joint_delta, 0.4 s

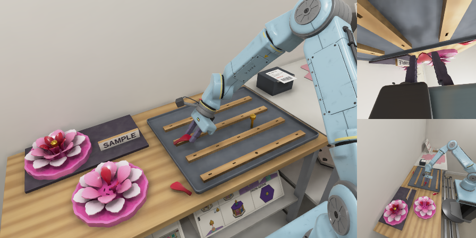R joints 30 50 39 107 11 34 68, 575 89 62, 8 61 -79, -99 12 -1, 29. Torso joints 530. Base. Camera -27 386 615, 74 -32 -59, -45 -89 -8

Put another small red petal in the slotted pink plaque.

R485478488501498508513490 B500500500
